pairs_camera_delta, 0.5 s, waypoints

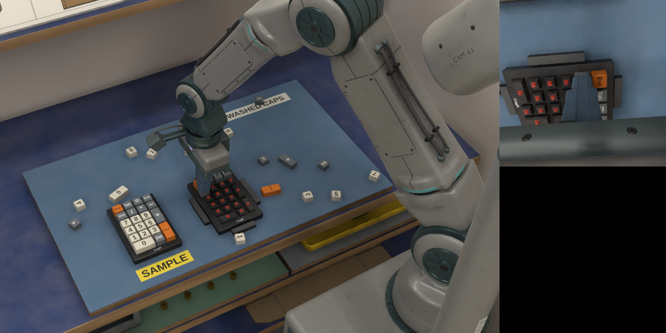R -85 33 1429, -3 69 72, -49 -64 59, 0. Camera 1104, 3 -70 -72

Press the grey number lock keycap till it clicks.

position x=+0 y=+2 z=+2 grip=+1
